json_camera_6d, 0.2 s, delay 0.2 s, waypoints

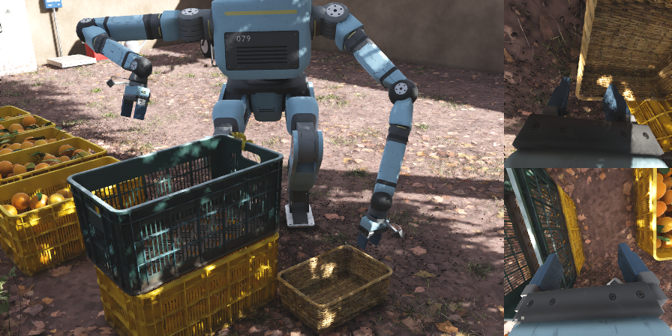R -435 -194 1885, -20 98 5, -64 -17 75, 90. L 423 270 1889, -18 89 42, -82 11 -57, 55. Camera 1149, -3 -93 -37
{"right": {"position": [-0.435, -0.194, 1.885], "rotation": [-0.740, -0.123, -0.662, -0.641, -0.169, 0.748], "gripper": 0.090}, "left": {"position": [0.423, 0.270, 1.889], "rotation": [0.549, 0.447, -0.707, -0.817, 0.108, -0.566], "gripper": 0.055}}

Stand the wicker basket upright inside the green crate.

{"right": {"position": [-0.435, -0.193, 1.885], "rotation": [-0.743, -0.115, -0.659, -0.639, -0.172, 0.750], "gripper": 0.090}, "left": {"position": [0.423, 0.285, 1.893], "rotation": [0.548, 0.445, -0.708, -0.818, 0.107, -0.566], "gripper": 0.050}}
